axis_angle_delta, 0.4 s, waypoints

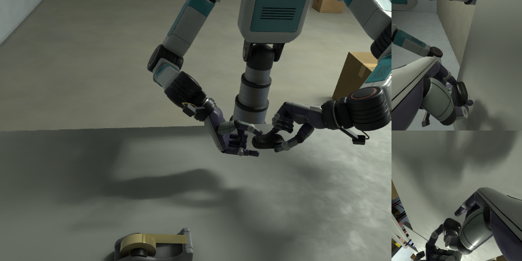R 530 -175 105, 42 90 7, 14 2 -99, 23, tips 15 19 122, 15 76 123, 6 37 89, -9 32 78, -18 32 70. L 524 -127 110, 11 -72 -68, 99 14 0, 19, tips 13 -17 122, 16 -68 123, 7 -33 71, -8 -29 64, -17 -31 57. Camera 1108 -426 583, -79 14 -59, 13 99 6

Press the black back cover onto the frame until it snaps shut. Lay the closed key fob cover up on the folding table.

right position: -2.6 -5.8 0.8; rotation: 0.42 -0.72 0.55 0.1; gripper: 2.3; thumb: 0.0 0.0 0.0; index: 0.0 0.0 0.0; middle: 0.0 -0.1 -0.2; ring: 0.0 0.0 -0.1; little: 0.0 0.0 0.1
left position: 0.3 -0.3 -0.2; rotation: 0.01 0.02 1.00 1.5; gripper: 0.4; thumb: 0.1 -0.6 -0.1; index: 0.1 0.5 -0.1; middle: 0.0 0.0 0.4; ring: -0.1 -0.1 0.3; little: 0.1 0.0 0.4
